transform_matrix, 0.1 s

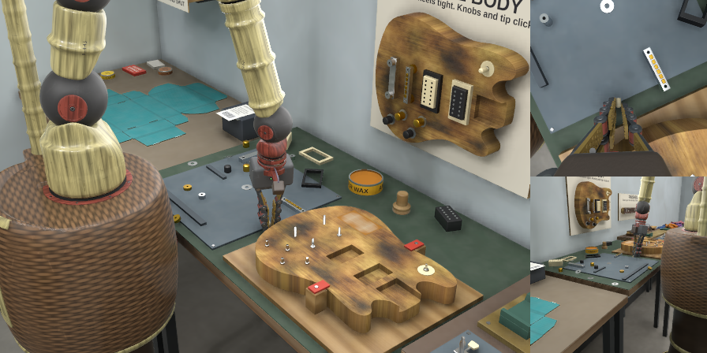R 425 -57 846, 3 17 -99, 97 -24 -1, 10. Base. Camera -166 -1270 1695, 38 79 -47, 90 -44 -2
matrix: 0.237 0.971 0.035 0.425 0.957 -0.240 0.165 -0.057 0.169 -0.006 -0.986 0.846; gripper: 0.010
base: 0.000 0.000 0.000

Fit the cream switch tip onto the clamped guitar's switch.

matrix: 0.237 0.971 0.036 0.425 0.957 -0.240 0.165 -0.057 0.169 -0.005 -0.986 0.850; gripper: 0.000
